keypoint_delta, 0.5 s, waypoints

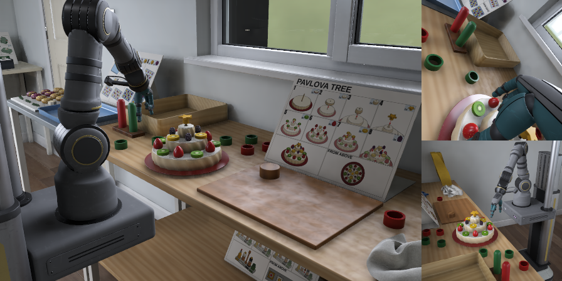R -214 351 1299, 0 100 1, 31 -1 95, 51, tips 12 -4 105, 13 84 105, 6 37 62. Base. Camera 515, 0 32 95, 100 1 0

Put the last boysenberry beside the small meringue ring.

R392451464496500491502501508t500493498i500505498m500500499 B500500500
